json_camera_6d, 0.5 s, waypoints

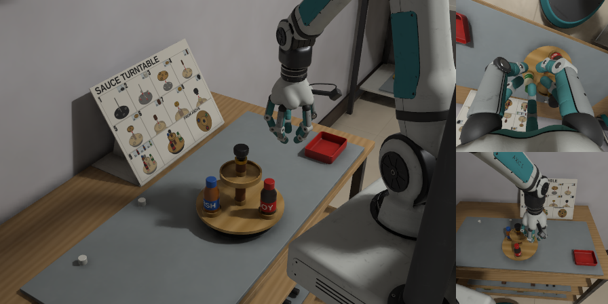R 149 -45 1341, 0 84 55, -93 20 -30, 33, tips 0 -24 146, 23 -7 146, 14 20 147, -14 20 147, -23 -7 146. Base. Camera 931, 0 -84 -55
{"arm": {"position": [0.149, -0.045, 1.341], "rotation": [0.357, 0.510, -0.783, -0.934, 0.198, -0.296], "gripper": 0.033, "thumb": [0.000, -0.024, 0.146], "index": [0.023, -0.007, 0.146], "middle": [0.014, 0.020, 0.147], "ring": [-0.014, 0.020, 0.147], "little": [-0.023, -0.007, 0.146]}, "base": [0.000, 0.000, 0.000]}

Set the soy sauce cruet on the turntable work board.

{"arm": {"position": [0.129, -0.016, 1.324], "rotation": [0.001, 0.547, -0.837, -1.000, 0.002, 0.000], "gripper": 0.033, "thumb": [0.000, -0.025, 0.146], "index": [0.024, -0.007, 0.146], "middle": [0.014, 0.020, 0.147], "ring": [-0.014, 0.020, 0.147], "little": [-0.024, -0.007, 0.146]}, "base": [0.000, 0.000, 0.000]}
